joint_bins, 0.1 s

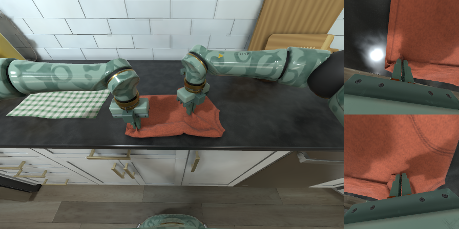R joints 101 21 -100 90 -117 97 4, 507 -74 191, 0 -1 -100, 57 -82 1, 4. L joints 101 36 -100 113 -122 98 49, 437 132 189, 1 1 -100, 3 -100 -1, 4. Torso joints 307. Base. Head 0 50. Camera 156 0 588, 64 0 -77, 0 -100 0

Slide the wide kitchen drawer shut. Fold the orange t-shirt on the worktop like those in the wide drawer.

127 128 128 127 128 127 128 24 128 128 128 127 129 128 127 24 128 128 128 128 128 128
